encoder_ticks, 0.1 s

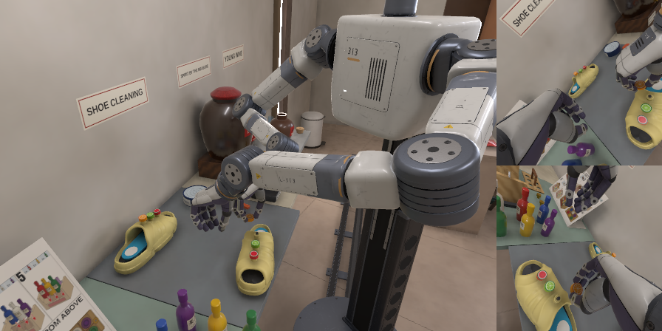R joints 32 40 -79 125 2 -90 90, 393 -119 959, 0 0 -100, 98 -17 0, 19, tips 15 28 124, 21 61 125, 4 62 125, -13 55 122, -27 57 109. L joints 75 26 -96 92 76 -41 -1, 530 -28 1041, 0 0 -100, -36 93 0, 8, tips 15 -35 125, 21 -59 126, 4 -58 125, -13 -59 122, -27 -61 109. Torso joints 895. Base. Camera 766 564 1522, -43 -78 -45, -88 48 -1
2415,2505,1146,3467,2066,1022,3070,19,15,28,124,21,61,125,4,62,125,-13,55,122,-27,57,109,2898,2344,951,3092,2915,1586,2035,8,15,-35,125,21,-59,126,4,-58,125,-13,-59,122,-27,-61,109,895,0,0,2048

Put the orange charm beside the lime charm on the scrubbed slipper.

2401,2483,1130,3478,2044,991,3082,4,16,38,121,21,54,123,4,58,123,-13,55,122,-27,58,109,2898,2343,951,3092,2915,1586,2035,9,15,-35,124,21,-59,126,4,-59,126,-13,-59,122,-27,-61,109,894,0,0,2048
